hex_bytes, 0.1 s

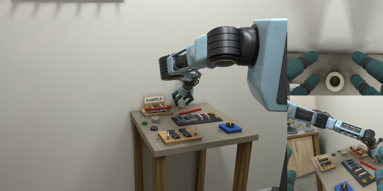R 577 151 884, -97 7 22, 22 0 98, 112, tips 19 -66 131, 19 66 131, -19 66 131, -19 -66 131. L 208 429 1277, -16 82 55, 96 0 27, 43, tips 19 30 131, 19 -30 131, -19 -30 131, -19 30 131. Base. Camera 468, -1 29 96, 100 2 0

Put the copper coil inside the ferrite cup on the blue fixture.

8008008008008008000008008008008008008008008008008008008007E47FF81D8008008009C0800800800800800800800800800800800800800800800
